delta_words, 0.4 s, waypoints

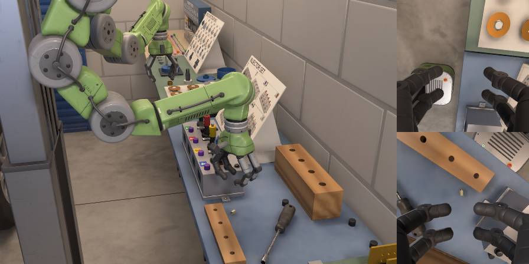R 87 580 985, 0 100 0, -71 0 70, 26, tips 18 -21 131, 18 21 131, -18 21 130, -18 -21 131. L -153 484 1639, 0 100 0, 96 0 27, 55, tips 18 36 147, 18 -36 146, -18 -36 147, -18 37 146. Base. Camera 682, -1 41 91, 100 2 0

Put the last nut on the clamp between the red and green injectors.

R right 4 down 11 away 1 cw 3 close 2t500502499i500498499m500499499r500502499 L near 1 tipaway 0 close 1t500500499i500500500m500500500r500500500 B499501500
